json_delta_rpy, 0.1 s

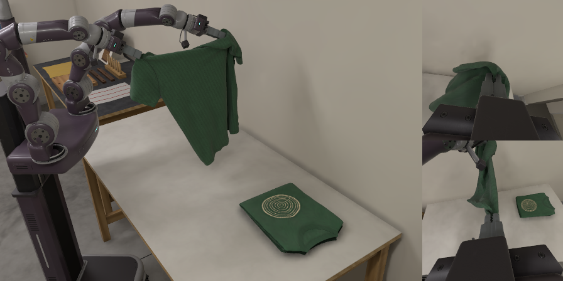R 409 -35 667, 69 45 -57, 57 -82 4, 3. L 704 173 661, 88 18 -44, 36 -85 38, 5. Base. Camera 803 -1479 1137, -9 86 -50, 100 7 -6

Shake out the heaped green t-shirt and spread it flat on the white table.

{"right": {"grip": 0.05}, "left": {"grip": 0.06}}
